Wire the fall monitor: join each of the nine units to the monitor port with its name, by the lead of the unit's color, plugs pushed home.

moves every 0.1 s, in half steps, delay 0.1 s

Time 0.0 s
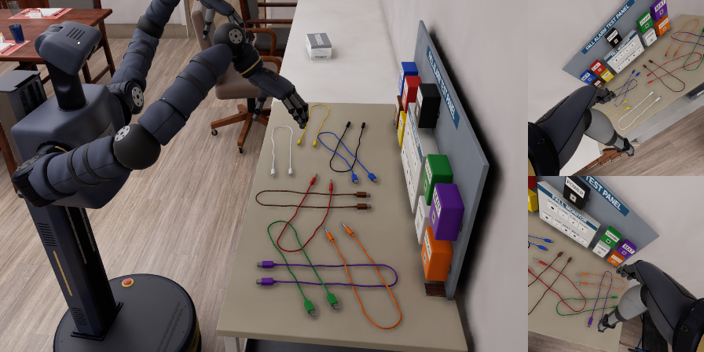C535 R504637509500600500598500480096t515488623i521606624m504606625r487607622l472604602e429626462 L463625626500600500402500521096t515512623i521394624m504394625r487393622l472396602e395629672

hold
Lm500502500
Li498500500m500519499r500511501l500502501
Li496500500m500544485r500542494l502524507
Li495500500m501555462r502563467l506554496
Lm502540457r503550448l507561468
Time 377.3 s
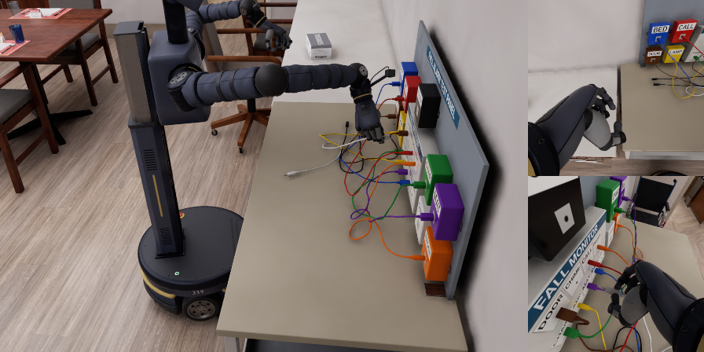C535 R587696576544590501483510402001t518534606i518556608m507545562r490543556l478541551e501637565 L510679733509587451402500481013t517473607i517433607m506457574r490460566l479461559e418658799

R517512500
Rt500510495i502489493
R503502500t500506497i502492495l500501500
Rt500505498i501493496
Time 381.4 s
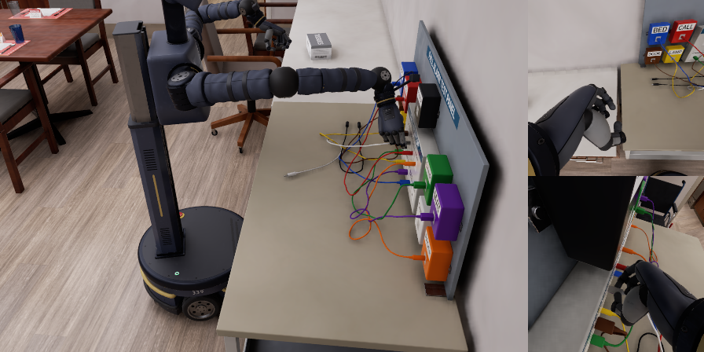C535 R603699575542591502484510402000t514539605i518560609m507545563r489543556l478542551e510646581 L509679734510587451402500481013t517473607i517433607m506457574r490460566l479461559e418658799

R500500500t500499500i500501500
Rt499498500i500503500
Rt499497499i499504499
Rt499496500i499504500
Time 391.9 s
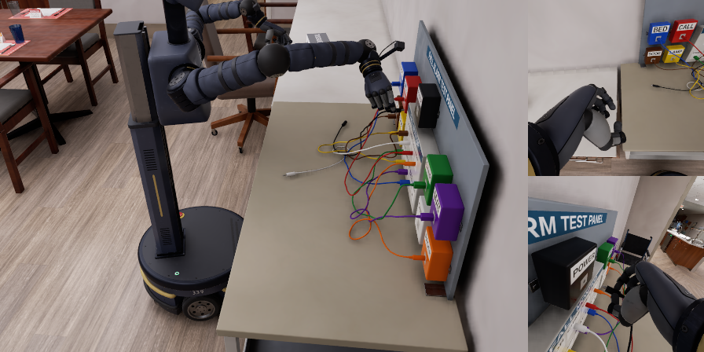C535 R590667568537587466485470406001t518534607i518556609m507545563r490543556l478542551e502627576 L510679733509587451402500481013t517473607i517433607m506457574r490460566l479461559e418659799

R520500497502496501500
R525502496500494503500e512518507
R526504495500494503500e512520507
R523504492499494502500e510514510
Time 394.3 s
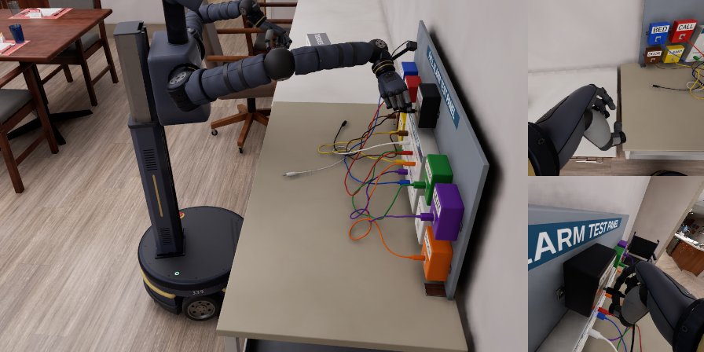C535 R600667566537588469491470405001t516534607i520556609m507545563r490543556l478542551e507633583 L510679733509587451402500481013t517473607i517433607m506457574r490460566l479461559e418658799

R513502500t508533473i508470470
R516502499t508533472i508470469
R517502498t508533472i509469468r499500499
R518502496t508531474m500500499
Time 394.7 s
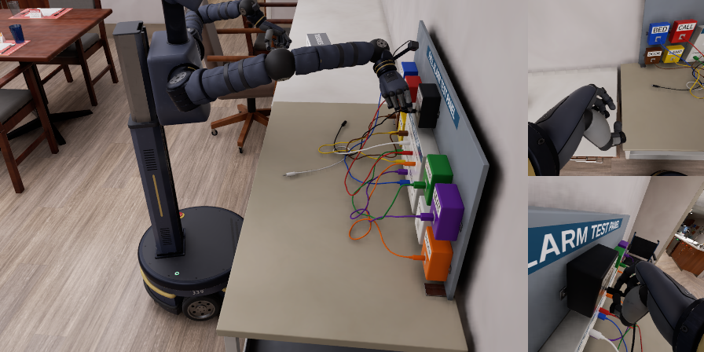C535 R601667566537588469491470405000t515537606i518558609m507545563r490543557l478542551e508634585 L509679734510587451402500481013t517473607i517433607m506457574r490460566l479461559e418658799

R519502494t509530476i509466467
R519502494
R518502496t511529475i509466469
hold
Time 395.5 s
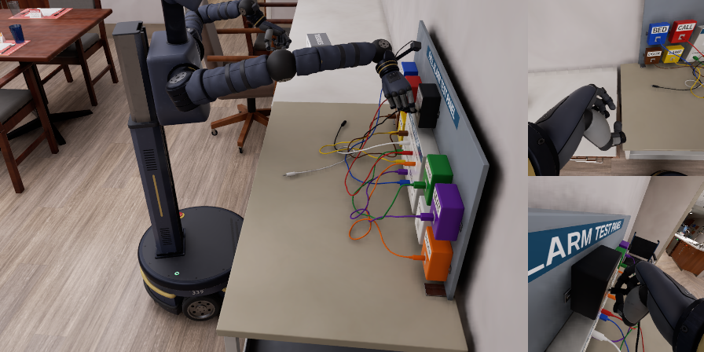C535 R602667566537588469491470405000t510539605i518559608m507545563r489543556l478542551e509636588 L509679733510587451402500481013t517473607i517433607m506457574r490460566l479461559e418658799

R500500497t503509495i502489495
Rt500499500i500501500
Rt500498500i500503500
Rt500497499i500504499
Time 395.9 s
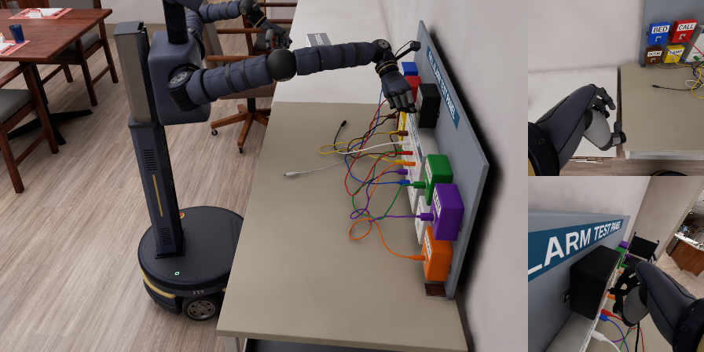C535 R602667566537587468491470405000t510537605i518558609m507545563r489543556l478542551e508634586 L510679733509587451402500481013t517473607i517433607m506457574r490460566l479461559e418658799

Rt500497499i499504500
Ri500502500
Rt500498500i500501500
R497500500
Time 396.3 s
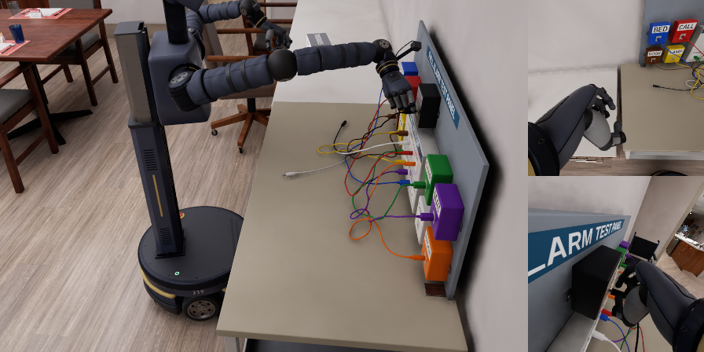C535 R603667566537588469491470405005t510534604i518563608m507545563r489543556l478542551e508635586 L510679733509587451402500481013t517473607i517433607m506457574r490460566l479461559e418658799

R484502505500500493500
R467502508500500487500e475478444
R460502507499500484500t501499500m500500502r500499501l500499501e473480442
R465504506500500487500t504499501i500499500m500499506r500498504l500500503e478488456
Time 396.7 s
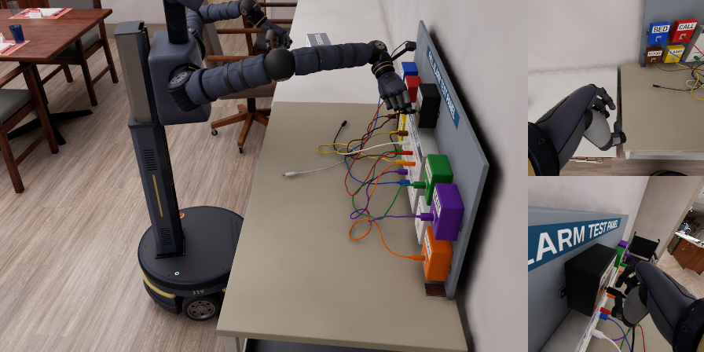C535 R599668567541586468489470405006t510533605i518563608m507545563r489543556l478542551e505632580 L510679734509587451402500481013t517473607i517433607m506457574r490460566l479461559e418658799

R481504506500500493500t505500502m500498507l500499504
Rt505500502m500499507r500499507l502497504
Rt503500501m500500506l501498504
Rt502503500i500496500r500500505l501499504
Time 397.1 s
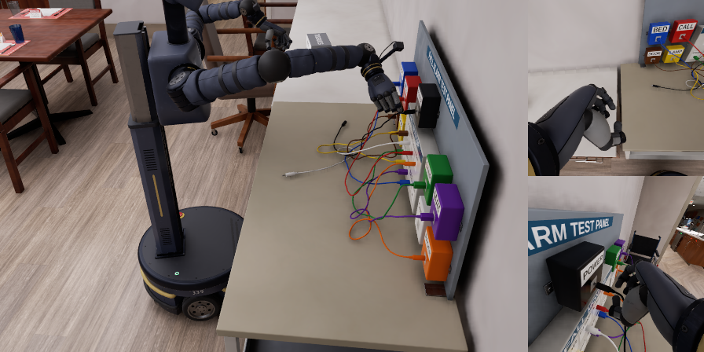C535 R595668568547583468487471405006t515532606i518562608m507543570r490541561l478540555e502630574 L510679733509587451402500481013t517473607i517433607m506457574r490460566l479461559e418658799

R498500499t501505500i500495500l500500503
Ri501495500
Ri501494500
Ri501495500
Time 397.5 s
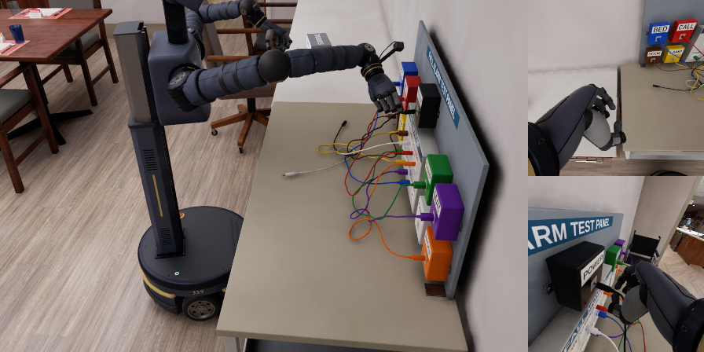C535 R595668568546583468488471405000t517536607i518558608m507543574r490541566l478539559e502630574 L510679733509587451402500481013t517473607i517433607m506457574r490460566l479461559e418658799

Rt500501500i500495500
Rt500502500
Rt500503500
Rt500504499i500499499
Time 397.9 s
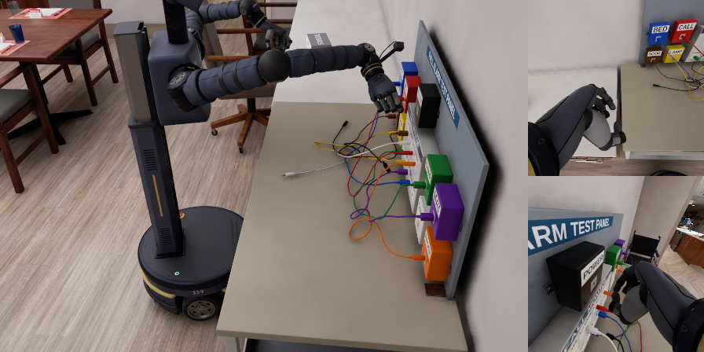C535 R595668568546583468487471405000t517537607i519552609m507543574r490541566l478539559e502630574 L510679733509587451402500481013t517473607i517433607m506457574r490460566l479461559e418658799

R506500499t500505499
R511500498t502508495i502491494m500500499r500500499l501500499
R513500500t502512492i503487491m500500497r500500497l501500497
R511500498t502507495i502491495
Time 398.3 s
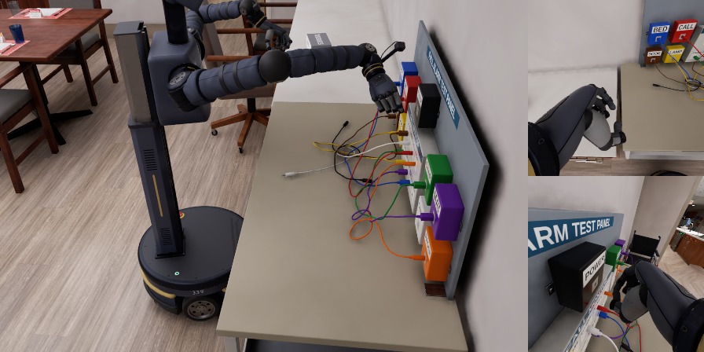C535 R596668567546583468487471405000t517541606i519552608m507543574r490541566l478539559e503631575 L510679733509587451402500481013t517473607i517433607m506457574r490460566l479461559e418658799

R510500497t501502498i501497498m500500497r500500497l501501497
R510502497t500500499i500499499m500500497r500500497l501501497
R508502499m500500497
R508502499m500500497r500501497l500501498
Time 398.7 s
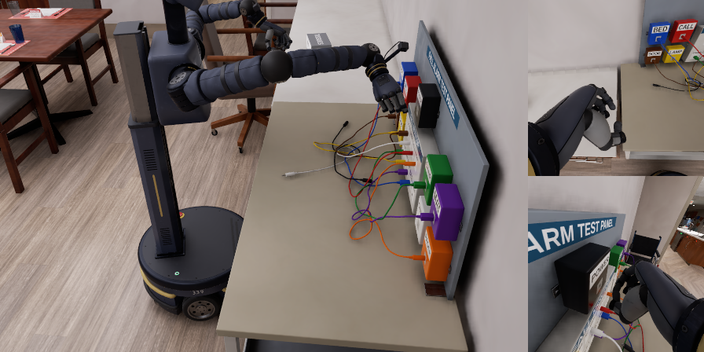C535 R598668567546583468487471405000t518540606i520551607m507544570r490541562l479540555e504632577 L510679733509587451402500481013t517473607i517433607m506457574r490460566l479461559e418658799

R508502499r500501499l500501500
R508502499m499500500
Rl500500501
R501500498m500500501
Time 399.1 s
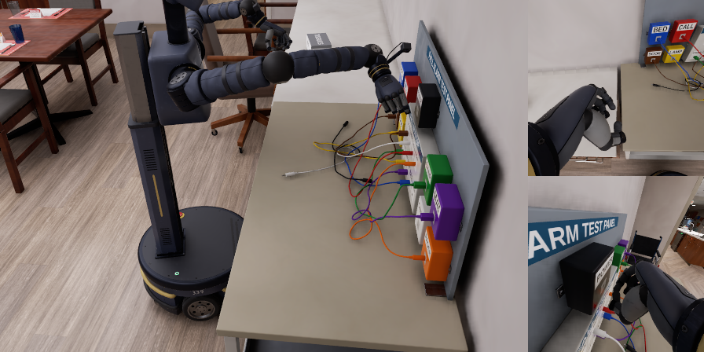C535 R600669567546583469488471405000t517539606i519551607m507544567r490541560l479541554e505633578 L510679733509587451402500481013t517473607i517433607m506457574r490460566l479461559e418658799

hold
hold
R489500502
R478500503
R469498504
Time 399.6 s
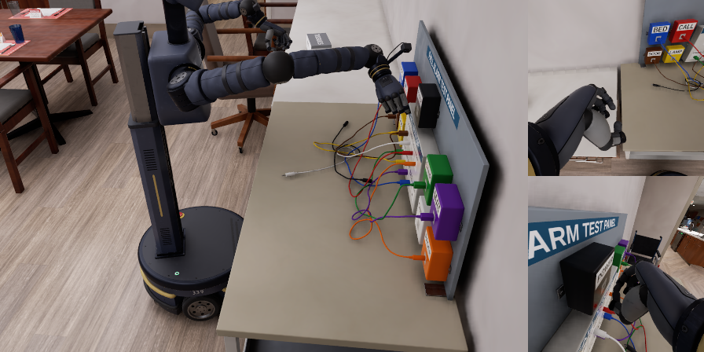C535 R600669567546583468488471405000t517539606i519551607m507544568r490541560l478541555e505633578 L510679733509587451402500481013t517473607i517433607m506457574r490460566l479461559e418658799

R466498505
R469498502
R476500502
R486500502
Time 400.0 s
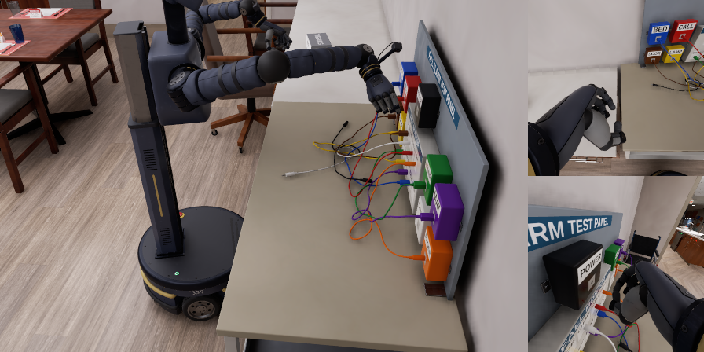C535 R593669568547583468488471405000t517539606i519551607m507544568r490541560l478541555e501630572 L510679733509587451402500481013t517473607i517433607m506457574r490460566l479461559e418658799

R494500501
hold
R500500500
hold
hold
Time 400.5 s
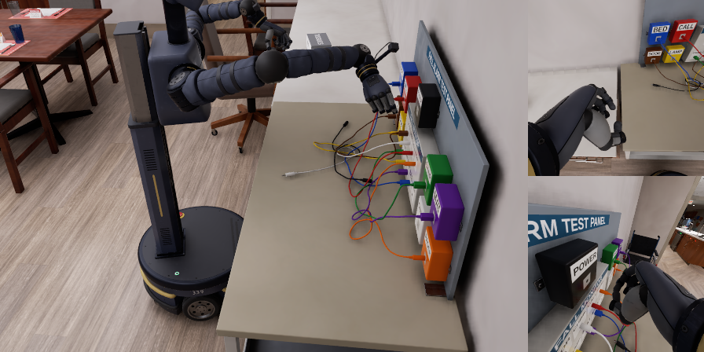C535 R591669568546583468488471405000t517539606i519551607m507544568r490541560l478541555e501629571 L510679733509587451402500481013t517473607i517433607m506457574r490460566l479461559e418658799

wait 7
R473494502503502500500t500500499i500501500m500500501r500500501l501499501
R448494506506502499500t500495500i499507500m500500502r500500502l500500502
R438528506510506497500t500489502i498515501r500498503l500500502
R441572506514510498500t500487502i498515500m500500502r500498504l500500502
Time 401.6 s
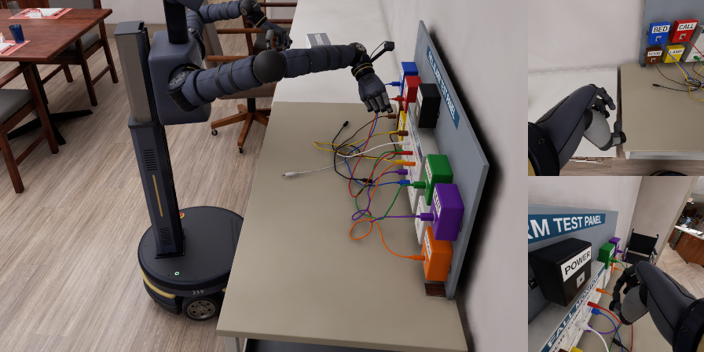C535 R586668569546583470487473405000t517538605i519553607m507544569r490541561l479540555e498628567 L510679734509587451402500481013t517473607i517433607m506457574r490460566l479461559e418658799

R452602504517512498500i499510500m500500502r500499503
R462614504518512496500t500496499m499500504l500500502
R472618504518514496500r500501501
R479616502518514496500e510546490
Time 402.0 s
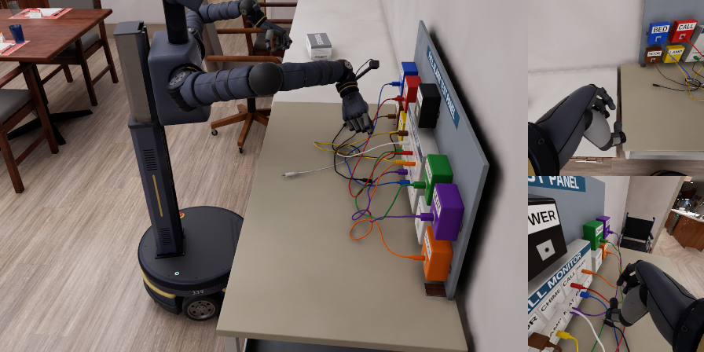C535 R575688570547585476478484404015t517526607i517568608m506543572r490540565l478540558e496635559 L510679733509587451402500481013t517473607i517433607m506457574r490460566l479461559e418658799

R487612500518512496500t500501500i500499500m500500501l501499501e509542494
R496604499516510495500
R498582499510506497500
R498558499506502499500
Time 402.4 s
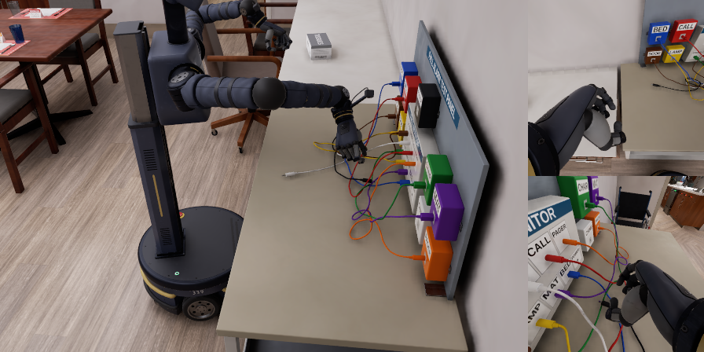C535 R572712570548586482469498405014t517526606i517568608m506543574r490540566l479539559e498645558 L510679733509587451402500481013t517473607i517433607m506457574r490460566l479461559e418658799

R500534500
R500518500
hold
R500502500
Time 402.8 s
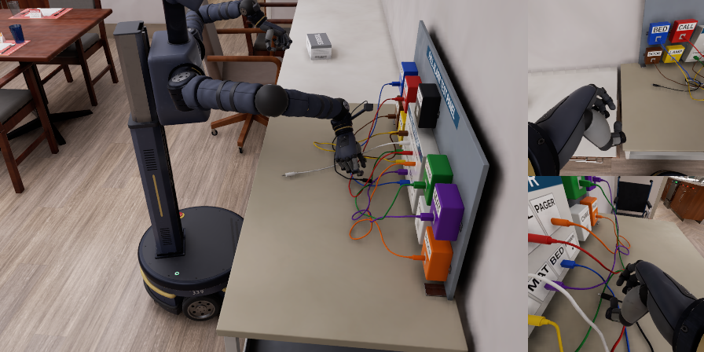C535 R572721570548586484468500405014t517526606i517567608m506543574r490540566l479539559e500649558 L510679733509587451402500481013t517473607i517433607m506457574r490460566l479461559e418658799

hold
hold
hold
R514518498502502504500
R527536498504502508500
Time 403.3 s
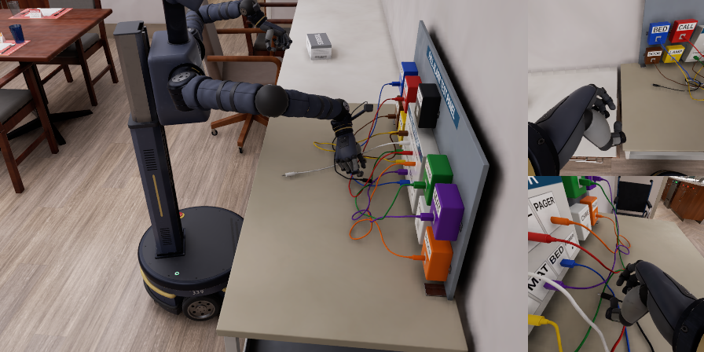C535 R572722570548586484468500405014t517526606i517567608m506543574r490540566l479539559e500649558 L510679733509587451402500481013t517473607i517433607m506457574r490460566l479461559e418658799

R527542498504502508500
R517538498501502506500
R506528499
R498516499
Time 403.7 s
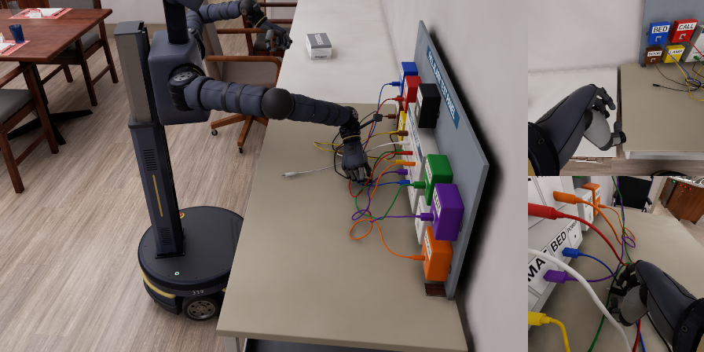C535 R577731570543589485466500406014t517526606i517567608m506543574r490540566l479539559e503654563 L510679733509587451402500481013t517473607i517433607m506457574r490460566l479461559e418658799

R498508499
R498506499
R500502497
R498500493
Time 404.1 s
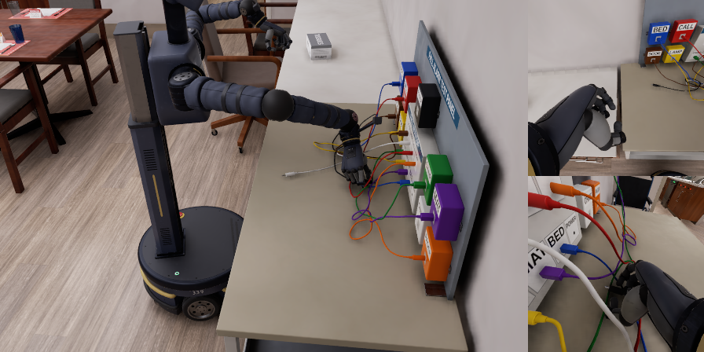C535 R577732570543589485466500406014t517526606i517567608m506543574r490540566l479539559e504656564 L510679733509587451402500481013t517473607i517433607m506457574r490460566l479461559e418658799

hold
R498500496
hold
Rt500504500i500495500
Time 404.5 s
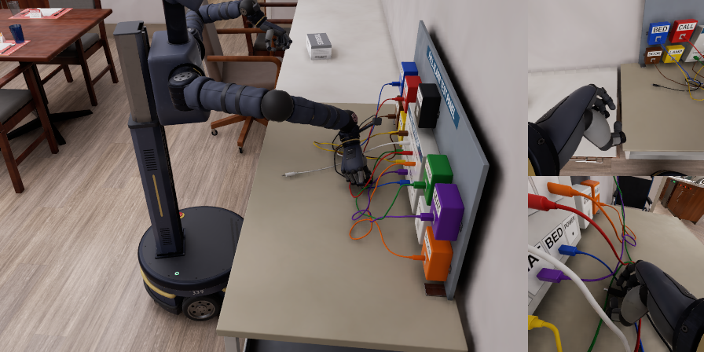C535 R576732568543589485466500406014t517526606i517567608m506543574r490540566l479539559e503656563 L510679733509587451402500481013t517473607i517433607m506457574r490460566l479461559e418658799

hold
Rt500504500i500495500
Ri500495500
Rt500502500i501495500
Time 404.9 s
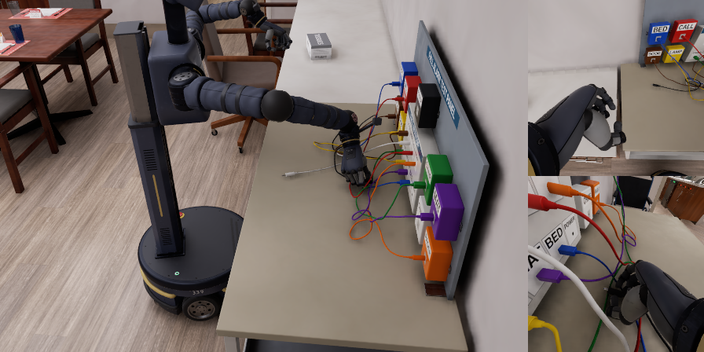C535 R576732568543589485466500406007t517531606i518563608m506543574r490540566l479539559e503656563 L510679733509587451402500481013t517473607i517433607m506457574r490460566l479461559e418658799

Rt500502500i501495500
Rt500503500i501495500
Rt500503500i500495500
Rt500502498i500497498
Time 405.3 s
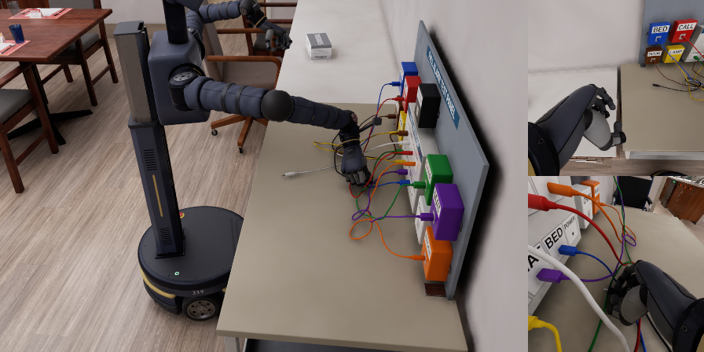C535 R576732569543589485466500406002t517533607i519557609m506543574r490540566l479539559e503656563 L510679733509587451402500481013t517473607i517433607m506457574r490460566l479461559e418658799

Rt501507496i501492495m500500498r500500498l500500498
Rt502513493i503488492m500500497r500500497
Ri503488493m500500497l501500497
R500498500m500500497r500500497
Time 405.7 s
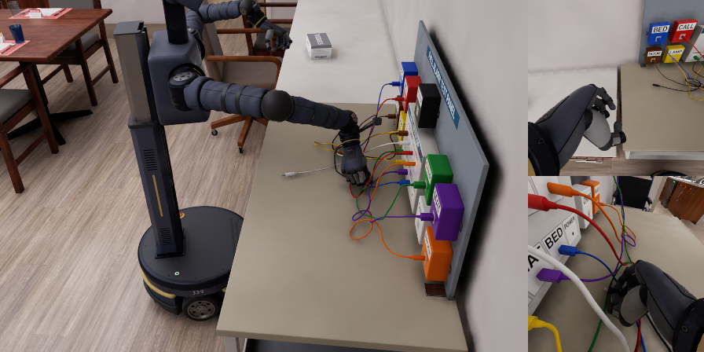C535 R576732569543589485466500406001t518534606i519556608m506543572r490540564l479539558e503656563 L510679733509587451402500481013t517473607i517433607m506457574r490460566l479461559e418658799

R500496500m500500497r500500497l501501498
R500494500i503488493m500500497l500500498
Rt502513494i503487493m500500497r500500497l500500498
hold
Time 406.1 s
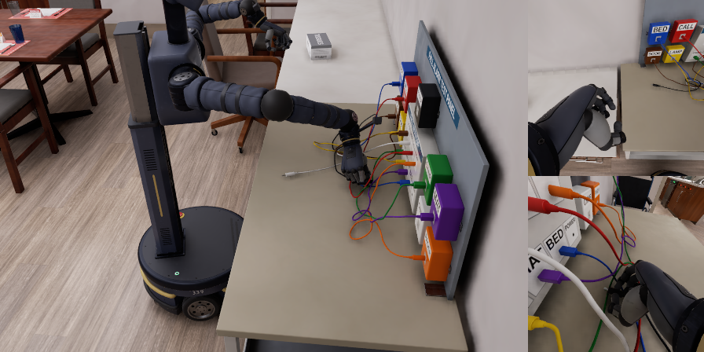C535 R576732569543589485466500406000t518534606i518556608m506543568r490540561l479540555e503655563 L510679733509587451402500481013t517473607i517433607m506457574r490460566l479461559e418658799

Rm500500497r500501497l500501498
hold
hold
R498492499i503487492m500501498r500501499l500501498
R498482499500498500500
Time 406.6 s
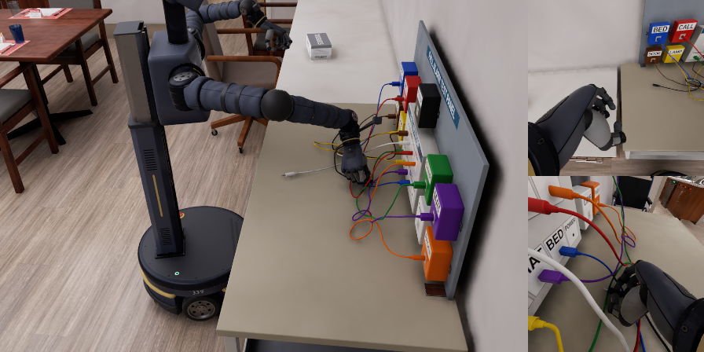C535 R576732569543589485466500406000t518534606i518556608m506543565r490541558l479541552e503655563 L510679733509587451402500481013t517473607i517433607m506457574r490460566l479461559e418658799

R500470500
R500462500t501514493m500501499r499501499
R500452500
R500444500
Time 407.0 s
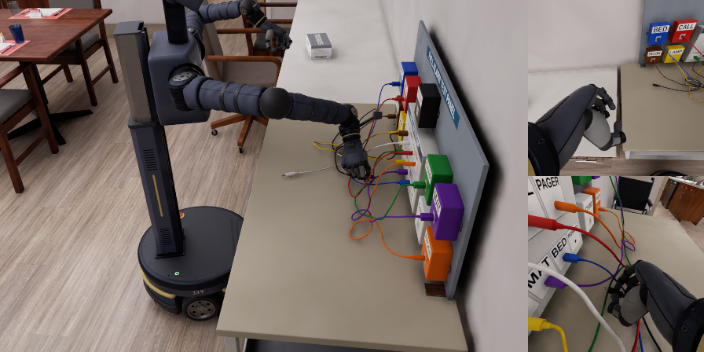C535 R576726568543589485467500406001t518534606i518556609m506545563r490542557l478541551e502652561 L510679733509587451402500481013t517473607i517433607m506457574r490460566l479461559e418658799

R500440500t501511494i502488493r500501499
R500446500t501508496i502492495
R498468499t500506497i500493496
Rt501507497
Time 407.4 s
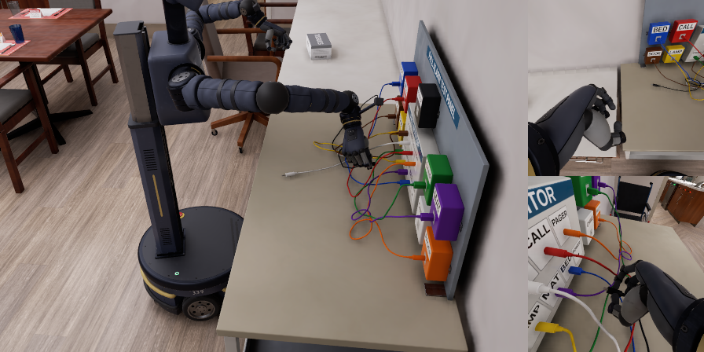C535 R576714569543589485467500406001t518534607i522556609m506545562r490543556l478542551e500647560 L510679733509587451402500481013t517473607i517433607m506457574r490460566l479461559e418658799

R501500498
hold
hold
hold
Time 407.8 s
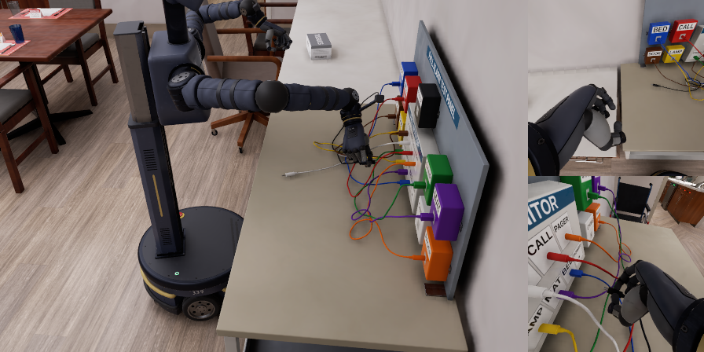C535 R576713568543589485467500406001t518534607i518556609m506545562r490543556l478542551e500647559 L510679733509587451402500481013t517473607i517433607m506457574r490460566l479461559e418658799

hold
R500470497497498500500
R502438494494494501500
R504412485494492501500e482456491
R504404471492490501500
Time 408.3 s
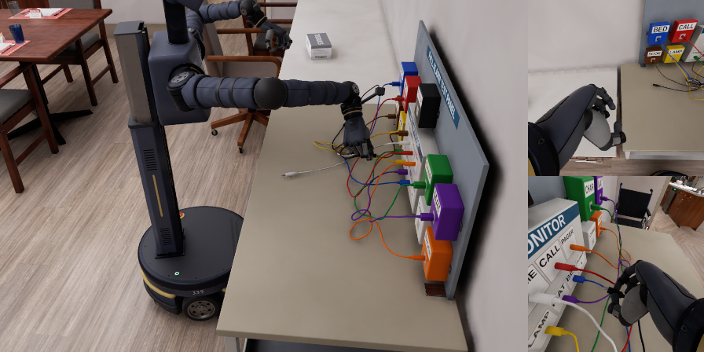C535 R577704567543589484470498405001t518534607i518556609m506545562r490543556l478542551e499644559 L510679733509587451402500481013t517473607i517433607m506457574r490460566l479461559e418658799

R513418440490490500500
R520450410490490500500
R523496395490490500500e478522463
R521538398490488500500t501508496e482538464
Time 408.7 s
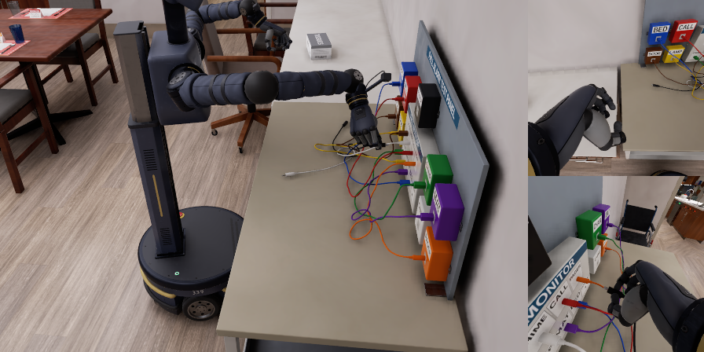C535 R580689553544588481477491403001t518534607i518556609m506545562r490543556l478542551e493637554 L510679734509587451402500481013t517473607i517433607m506457574r490460566l479461559e418658799

R514580428490488500500t501509496i502491495e489544474
R510606463488488499500t501510495i502490494e502556487
R518612483490490497500t501511494i502489493e514564501
R526600489491492498500t501513493i503488492
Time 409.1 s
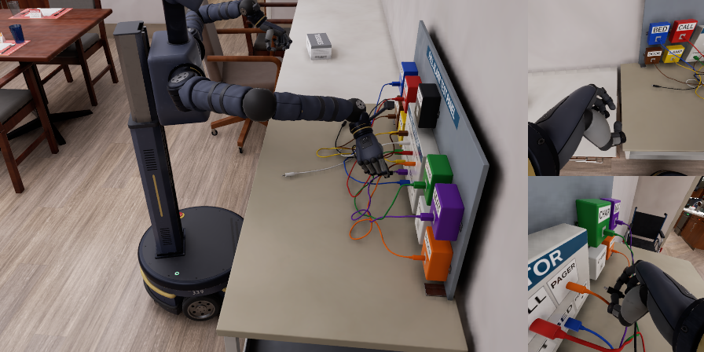C535 R583707539546586478486483402001t518534607i518556609m506545562r490543556l478542551e491647549 L510679733509587451402500481013t517473607i517433607m506457574r490460566l479461559e418658799

R532574494496494499500t501514493i503487492
R532548497498496499500
R524526498
R513512500t500510495i502490494
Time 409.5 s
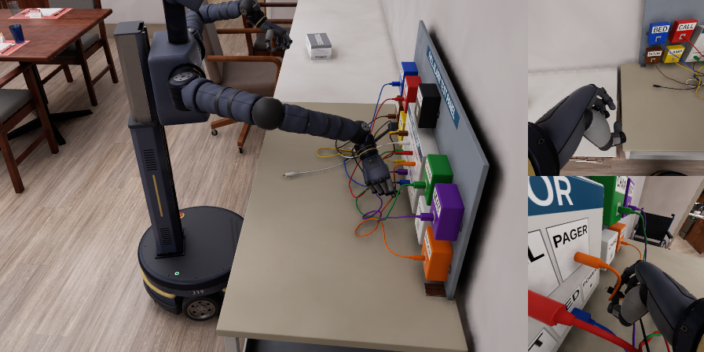C535 R590722538547585478489480403001t518534607i518556609m506545562r490543556l478542551e497657554 L510679733509587451402500481013t517473607i517433607m506457574r490460566l479461559e418658799

R506504499t500506497i501493496
R503504500
hold
Rt500507497
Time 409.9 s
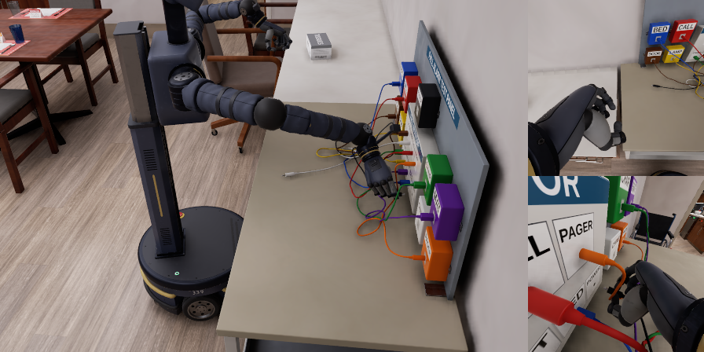C535 R591723537547585478489481403001t518534607i518556609m506545562r490543556l478542551e498658555 L510679733509587451402500481013t517473607i517433607m506457574r490460566l479461559e418658799

hold
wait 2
R507500498t501508496i502492495
R515500496497498500500
R517500498
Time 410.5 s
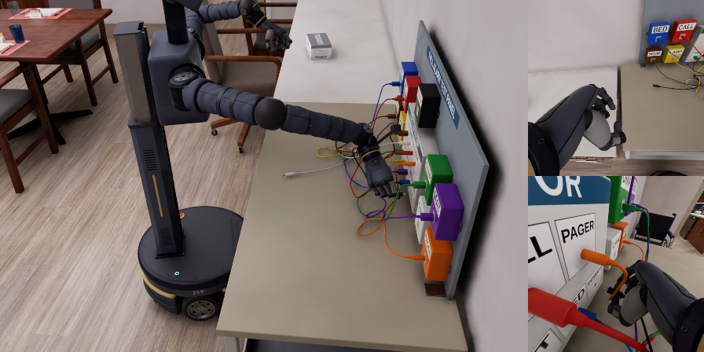C535 R592722537547585478489480403001t518534607i519556609m506545562r490543556l478542551e499658556 L510679733509587451402500481013t517473607i517433607m506457574r490460566l479461559e418658799

R515500496499498502500
R512500497500498500500
R510502497
R508502499
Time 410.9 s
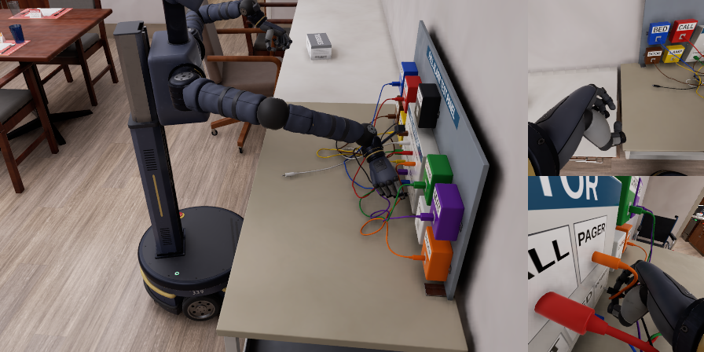C535 R595722537547585478491479403001t518534607i519556609m506545562r490543556l478542551e500659558 L510679733509587451402500481013t517473607i517433607m506457574r490460566l479461559e418658799

R508500499
R506500499
R506500499
Ri501491495
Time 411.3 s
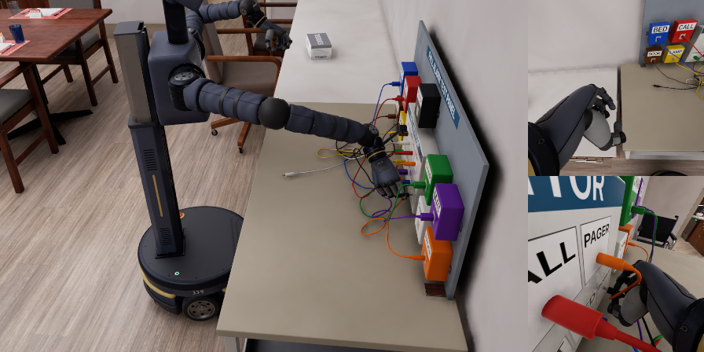C535 R596722536547585477491479403001t518534607i519556609m506545562r490543556l478542551e501660559 L510679733509587451402500481013t517473607i517433607m506457574r490460566l479461559e418658799

R504498501t500509496
Rt501510495i502489494
R504496501t501512494i502488493
Rt501513494i500487492
